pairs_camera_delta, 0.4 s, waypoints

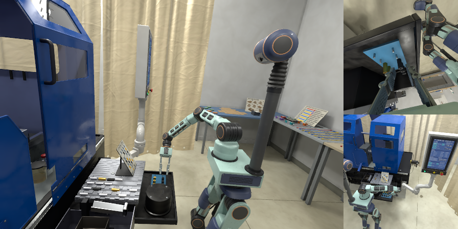R -59 433 1280, -9 86 -50, 99 10 1, 36. Base. Camera 1514, 9 -96 -26

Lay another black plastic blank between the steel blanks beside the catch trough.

position x=-5 y=+33 z=-5 rotation rx=+0.5 ry=+0.1 rz=+0.0 | base forward=+0 left=+0 turn_left=+0.0
